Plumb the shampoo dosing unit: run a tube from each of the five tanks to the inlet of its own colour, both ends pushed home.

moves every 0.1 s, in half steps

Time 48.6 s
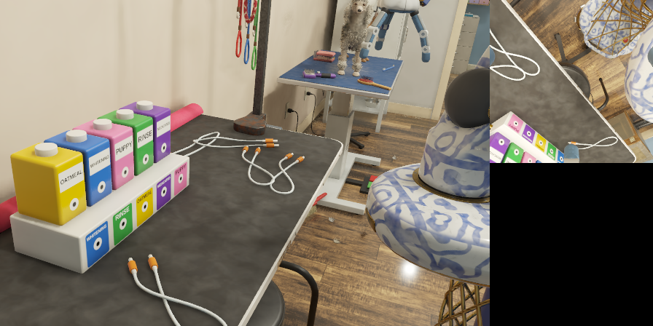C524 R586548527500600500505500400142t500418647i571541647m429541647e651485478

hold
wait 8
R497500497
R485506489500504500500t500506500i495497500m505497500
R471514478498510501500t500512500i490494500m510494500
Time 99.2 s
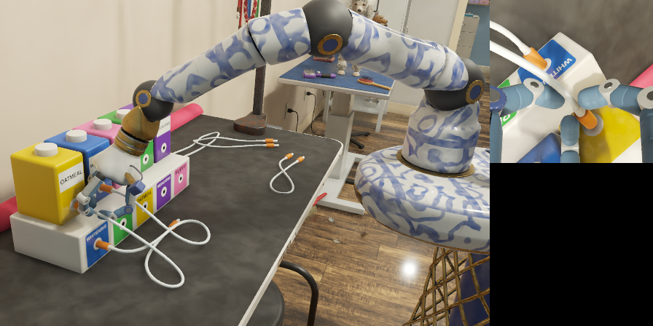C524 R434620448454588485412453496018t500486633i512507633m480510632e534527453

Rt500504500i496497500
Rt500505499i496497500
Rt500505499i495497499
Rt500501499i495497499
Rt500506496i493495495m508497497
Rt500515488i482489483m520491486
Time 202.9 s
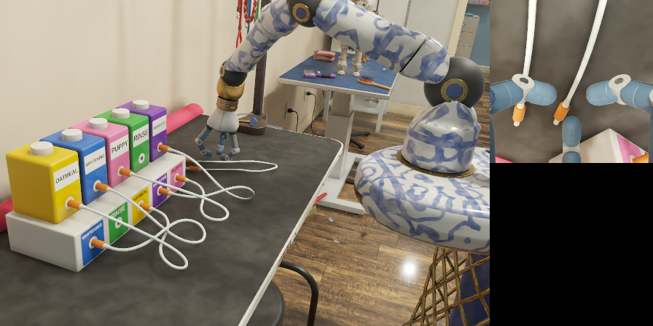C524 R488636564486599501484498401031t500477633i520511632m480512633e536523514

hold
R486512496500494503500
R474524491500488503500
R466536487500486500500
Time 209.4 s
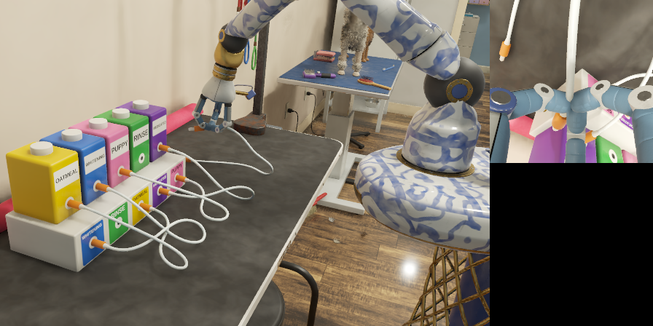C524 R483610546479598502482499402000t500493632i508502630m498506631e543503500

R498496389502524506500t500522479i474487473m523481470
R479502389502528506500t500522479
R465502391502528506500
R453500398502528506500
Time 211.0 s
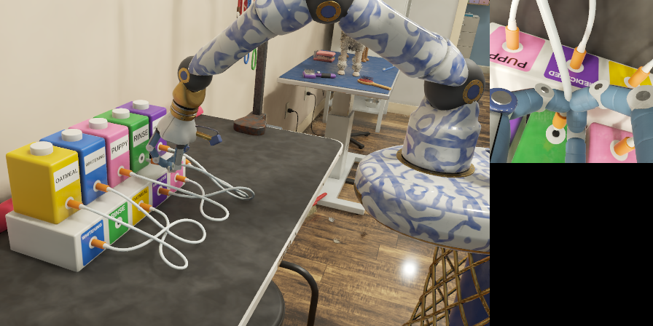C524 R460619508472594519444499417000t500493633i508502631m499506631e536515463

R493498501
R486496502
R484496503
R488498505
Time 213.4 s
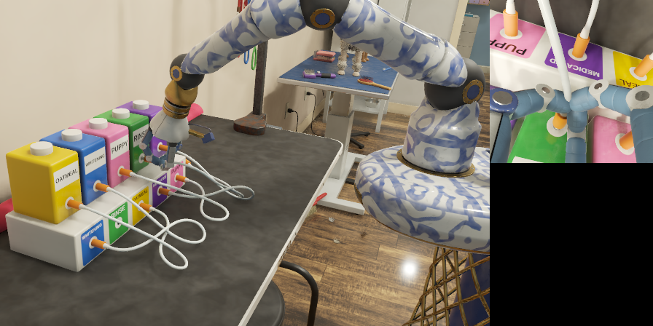C524 R455619509472594519444499417000t500494633i508501631m499506631e534518464

R490502503501498502500
R491500502503494503500
R496500501504488505500
R496498501504482507500
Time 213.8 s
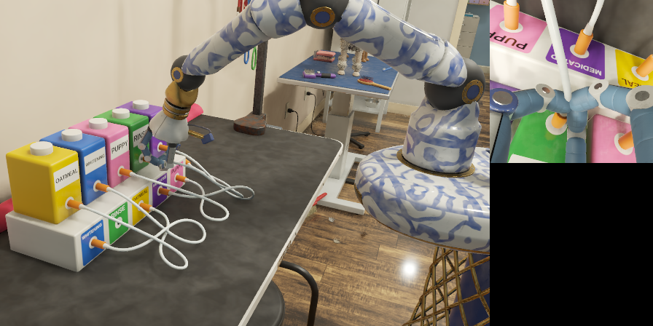C524 R455619509469593519448500414000t500494633i508501631m499506631e534517465

R496500501504480507500
R494500502504480507500
R491500502502486506500
R488500505500492503500
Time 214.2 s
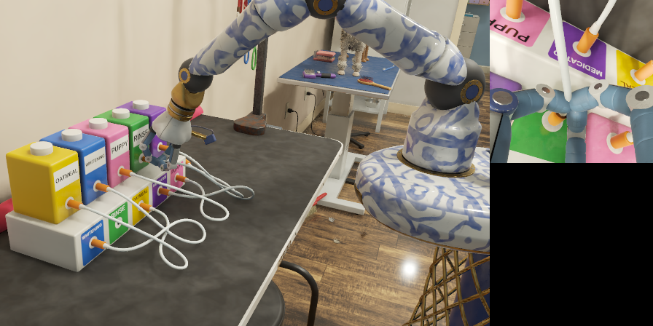C524 R454619509463591517458500409000t500494633i508501631m499506631e535514469

R481500506
R477502507
R475502508
R475502508
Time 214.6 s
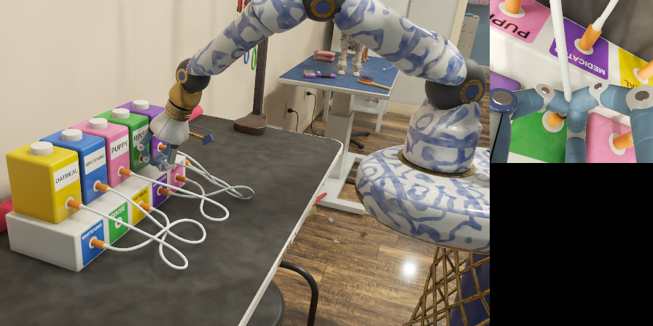C524 R453620510463592516459500409000t500494633i508501631m499506631e534515470

hold
hold
R493500501t500522479i474488472m523482469
R503498497501498502500t500515485i480492481m517487479
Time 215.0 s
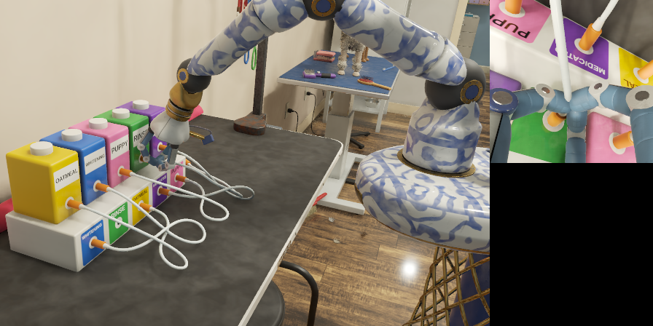C524 R453620510463591516459500409000t500494633i508501631m499506631e535514470

R505498496t500500495i494500495m501496494
R505500496t500489500i506507501m488504501
R506498498t500488501i508508503m485505502
R510498497t500491500i508508503m486504503
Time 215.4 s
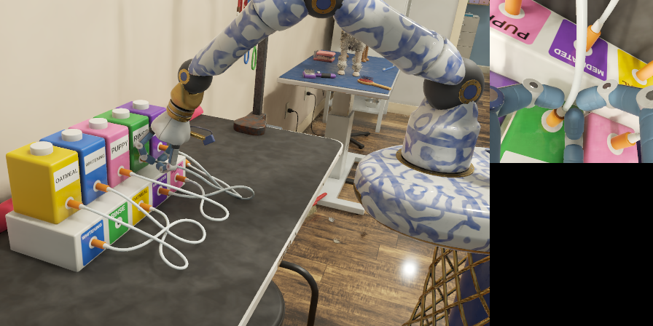C524 R454620509462591516460500408016t500483633i513508632m488509632e535513470

R510498497t500496500i505504502m493501502
R507498496t500500499i501501500m498499500
R504482499t500502500
R507464499t500498500i502500500m498501500
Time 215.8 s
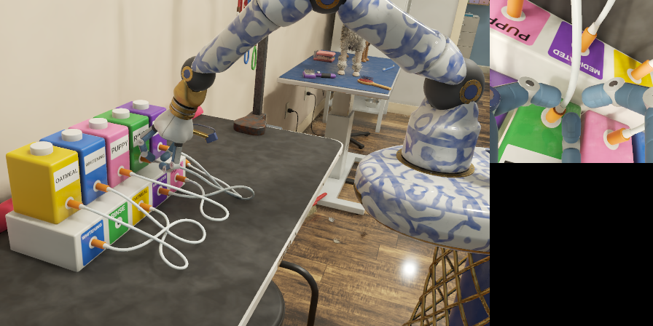C524 R455618509462591516460500408022t500481632i516510633m484509633e536511470

R528454490499506498500t500496500i504502500m496502500
R553456482498512494500t500496500e537460463
R576472491495518491500i502501500e538462465
R587490513494522490500
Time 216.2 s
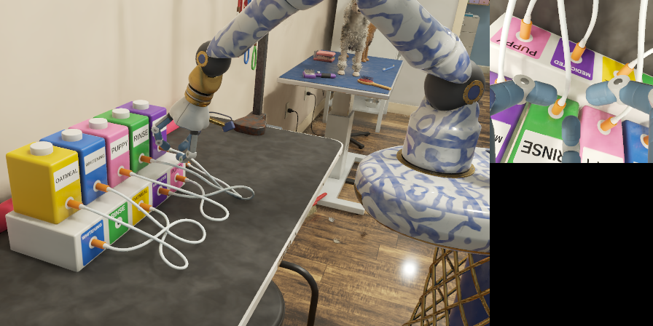C524 R468610507467593517451499413030t500477633i520511633m480511633e543503465

R578498549494524490500
R560500580494524490500
R547500596494522490500
R542500603494522490500
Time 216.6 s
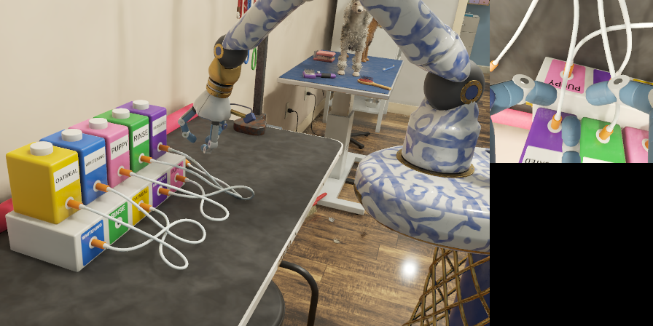C524 R481610524476596517437499423030t500477633i520511633m480511633e545499471

R540498603494522492500e483510548
R536500601494520492500
R528500605494522492500
R515500605492524494500
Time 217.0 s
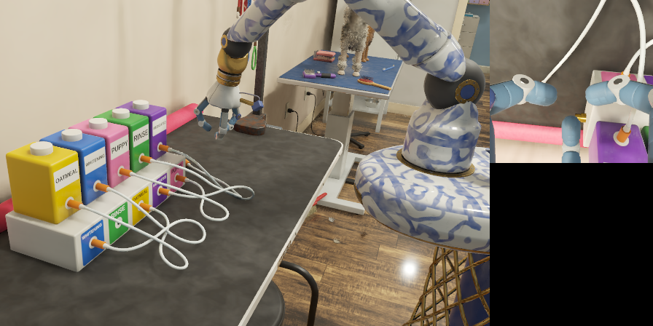C524 R488610546484598516425499434030t500477633i520511633m480511633e541502483

R481500595492524494500
R448506581492524494500
R440528556493518495500
R449552533496512498500
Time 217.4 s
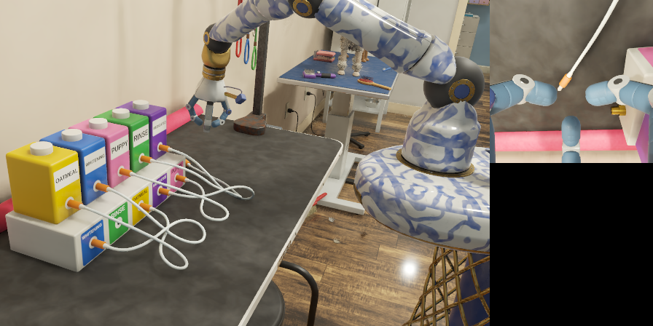C524 R479614561491599512416499446030t500477633i520511633m480511633e534516496

R469568516497508500500e474572525
R485578504
R494578500
R499570498
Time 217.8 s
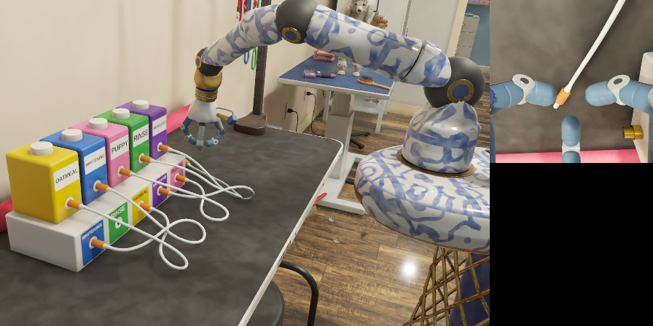C524 R476630562492599511414499448030t500477633i520511633m480511633e529530501

R499550498
R499532498
R500514500
hold
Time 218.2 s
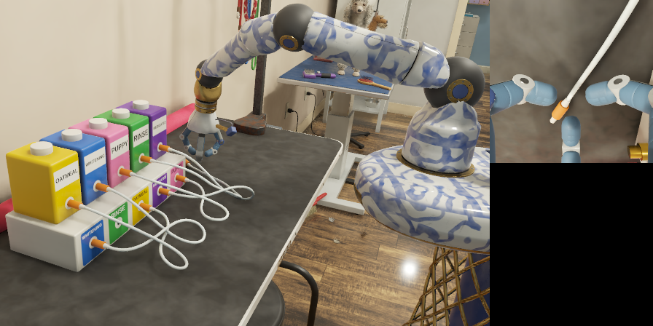C524 R476636562491599511415498448030t500477633i520511633m480511633e528534502

hold
hold
hold
R490512506
R476524512500498500500
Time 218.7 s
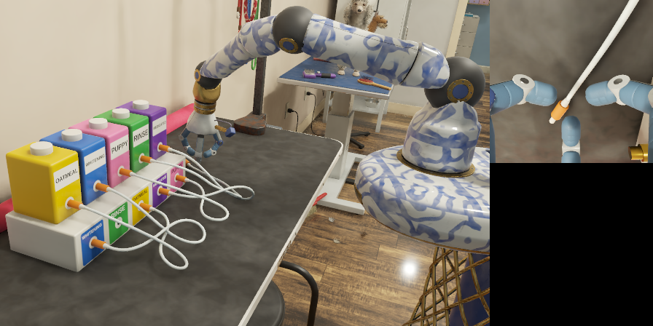C524 R475637562491599511415498448030t500477633i520511633m480511633e528536503

R469532519
R469534519501498502500
R476534515
R484530509
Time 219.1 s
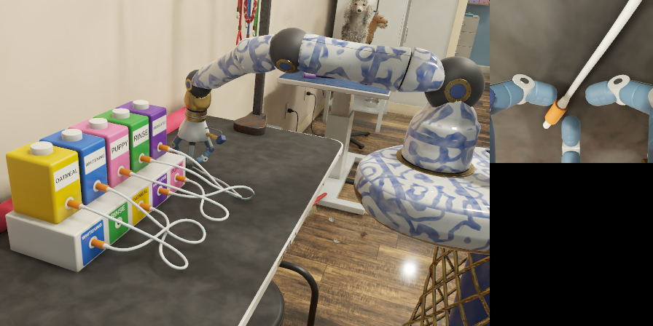C524 R468645566491599511415499447030t500477633i520511633m480511633e528547508

R492524506
R495520504
R498512501
hold
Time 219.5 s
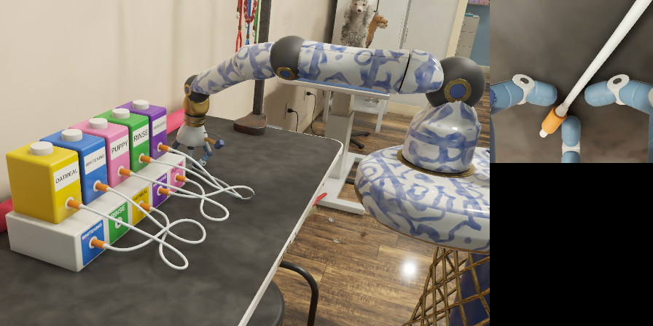C524 R467648566491599511416498447029t500477633i520510631m480511633e528552511

hold
Rt500504500i498500501m503499500
Rt500506500i496499501m505498500
R501506502
Rt500504500m504497500
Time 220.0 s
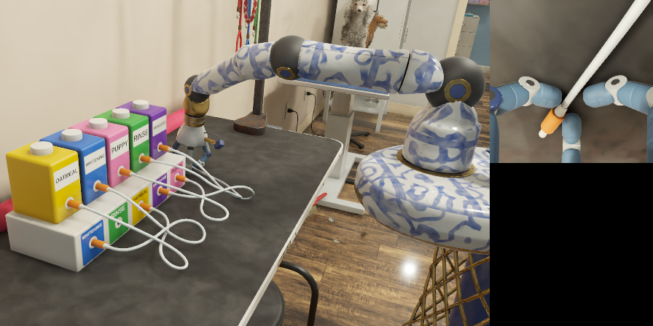C524 R467648566491599511416498446023t500482633i518510632m483510633e528552510

Rt500503500i497499501m504497500
Rt500503500i497498501m504497500
Rt500504500i497498501m500500499
Rt500504500i497498501
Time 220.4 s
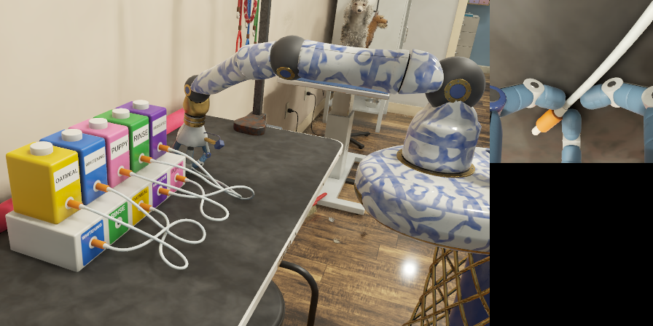C524 R467648566491599511416498447015t500486632i515509631m487508633e528552511

Rt500499500i497498501m498501500
Ri497498501
Ri497498501
Ri496498501
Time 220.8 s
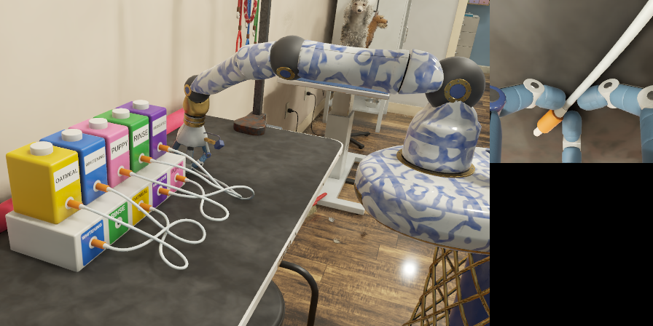C524 R467648566491599511416498447015t500485632i512507632m486509633e528552510

hold
Ri496498501
hold
Ri496498501
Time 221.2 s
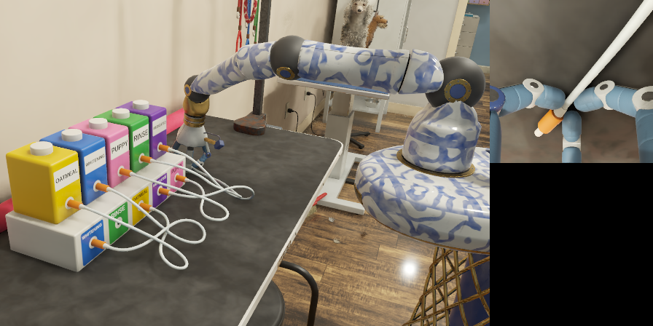C524 R467648566491599511416498447013t500485632i510506632m486509633e528552510

hold
Ri496498500
Ri496497500
hold
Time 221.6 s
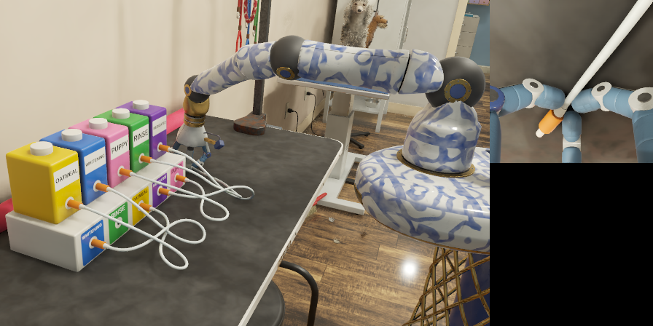C524 R467648566491599511416498447011t500485632i507505632m486509633e528552510

Ri496497500
Ri496497500
hold
Rt500504498i495497496m505497497
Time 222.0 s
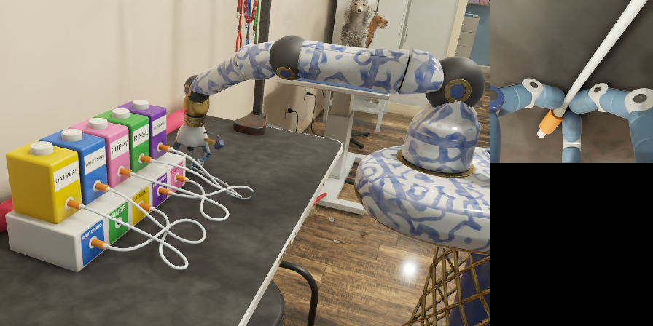C524 R467648566491599511415498447010t500484633i505503633m486509633e528552510

Rt500513492i485491485m517490487
Rt500521485i476486473m525485476
Rt500521483i474484469m522486476
Rt500520484i475485470m521486477
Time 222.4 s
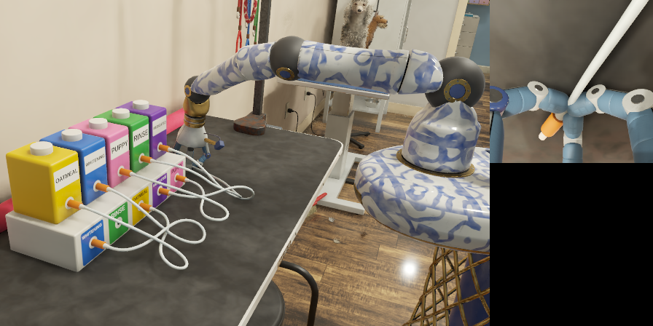C524 R467648567491599511415498447000t500489630i503502629m493506629e528552511

Rt500517488i478487477m518487481
R500502500t500513491i482489483m515489486
Rt500514491i481489483
Rt500515490i480488480m517488484
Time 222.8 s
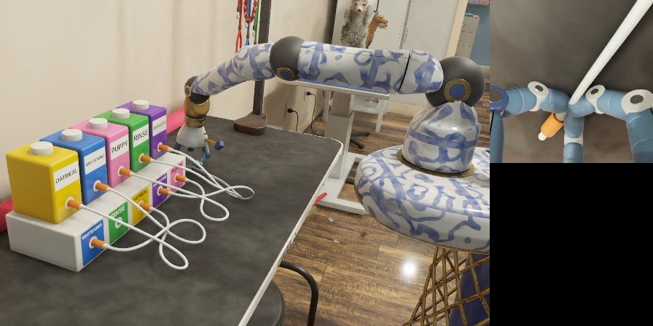C524 R467648566491599512416498447000t500489630i503502630m493507630e528552510

R501504502t500517487i478486476m519486480
Rt500519485i476485472m521485477
Rt500520484i475485471m522485475
hold
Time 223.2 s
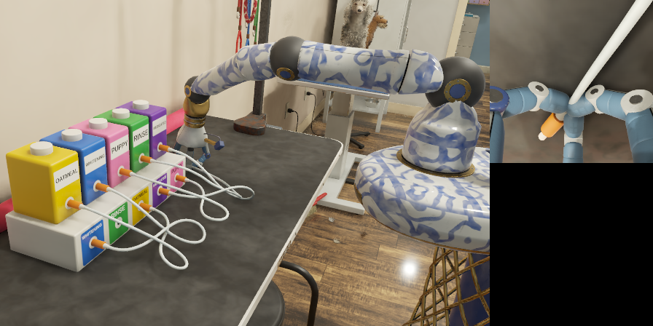C524 R467648566491599512416498447000t500489630i502502630m493506630e528552511

R500502500
R500494500
R500484500
R500470500t500519485i476486473m521485477
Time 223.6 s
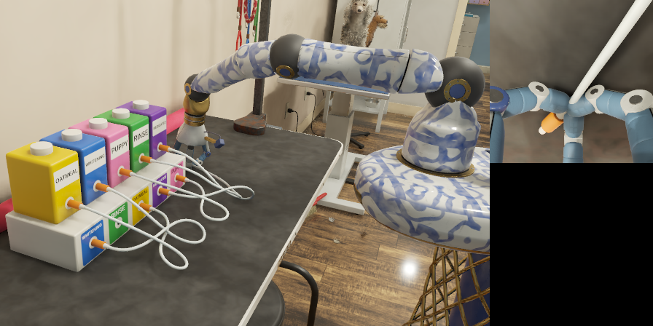C524 R468646567491599511415498447000t500490630i502502630m493506630e528551510

R500460500t500516488i479487478m518487482
R502460499t500515490i480488481m516488484
R500464500e500480487
R500480500
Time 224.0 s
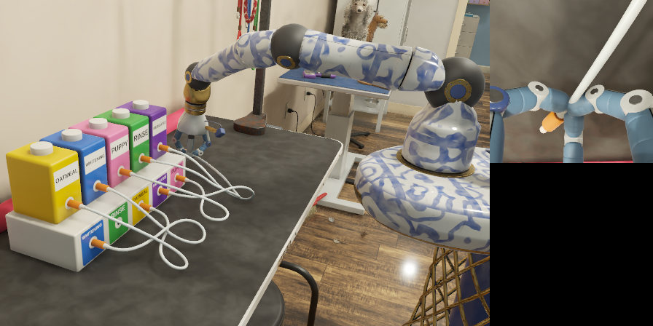C524 R468639567491599512415498447000t500489631i502502631m493507630e528545509

Ri480488480
hold
hold
R502480499500498500500
R503456497500496500500
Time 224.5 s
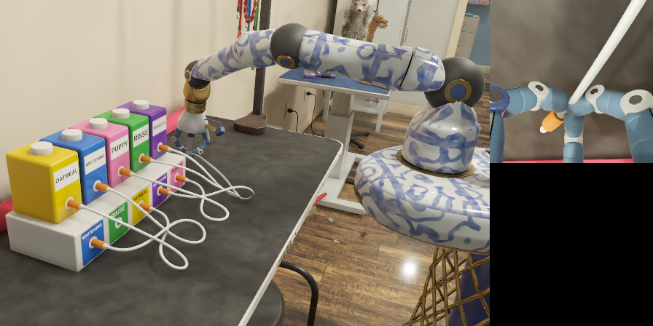C524 R468637567491599511416498446000t500489631i502502631m493507630e528544508

R508430494500494500500
R514412488500492500500
R531408471503488500500t500517488i479487478m518487482
R548418454503484500500t500519485i477486474m520486478
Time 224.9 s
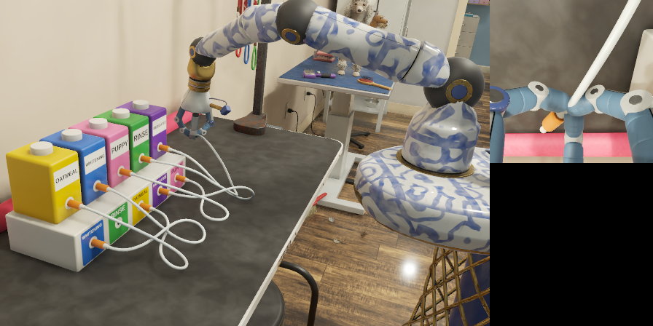C524 R471620564489599512419498441000t500489631i502502631m493507630e530528502

R561432436503482500500t500520483i475485470m522485475e531394429
R563448426502482499500t500521482i474484468m523484473e539404428
R552458409502480499500e543416430
R533468399503480500500e541436431
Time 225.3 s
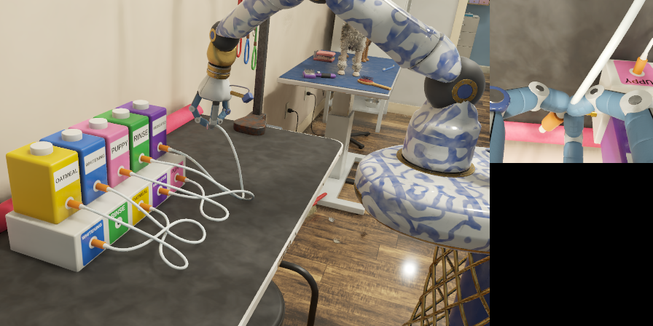C524 R483608548486598512428498431000t500490631i502502631m493507630e538507488

R506480390503478500500t500521483i475484469e533456433
R487492388502478499500e522476439
R475498390500480500500t500520484i476485471m522485476e515488443
R471500394501480502500t500517487i479487477m518487481e512496446
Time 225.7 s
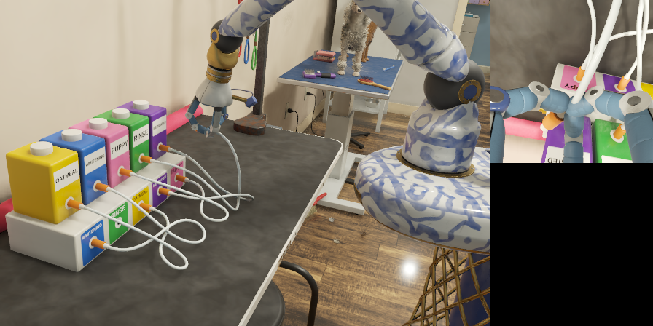C524 R481605525484598511439499421000t500490631i501502631m493507630e544500474

R466500392501480502500t500515489i481488480m517488483e510500447
R465502393501480502500e507506450
R463504395501482502500t500516489i481487480
R463506395501482502500i481487480m515487482
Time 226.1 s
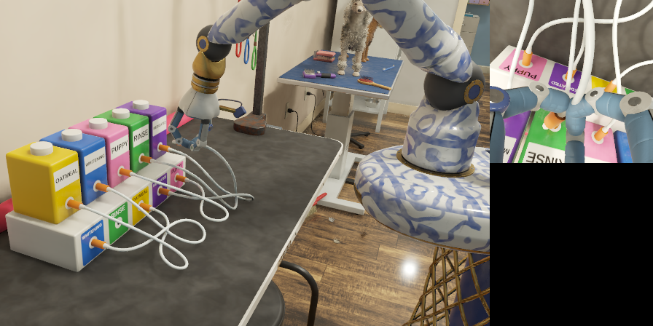C524 R474606502481598510451500413000t500489631i501503631m496507631e546501463

R462506396500482503500
R462510399501480504500
R465522409501482504500
R471536422500486503500e489536465
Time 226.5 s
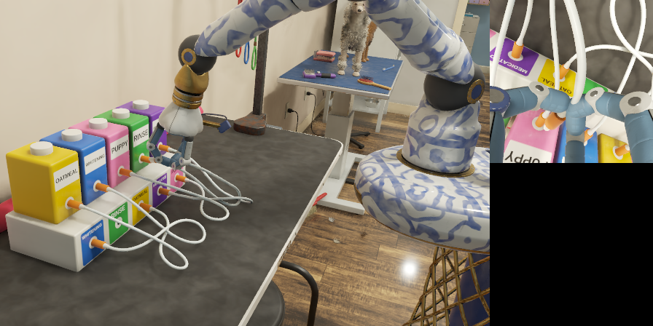C524 R465608481477597509464500407000t500489631i501503631m496507631e545505455

R479548447
R485556470501496502500
R491562484
R495568491498498501500t500517488i480486478m516486480
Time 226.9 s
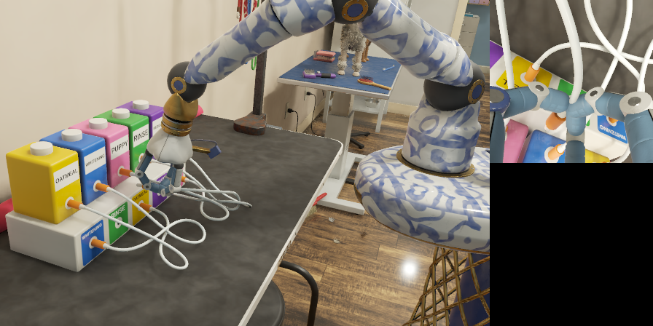C524 R462620472477597508468501405000t500489631i501503631m495507631e541514450

R496568495t500519486i478485474m518485477
R495562494t500520485i477484473m519484476
R493550485i477484472m520484475
R489536478t500519486i478485474m519484477
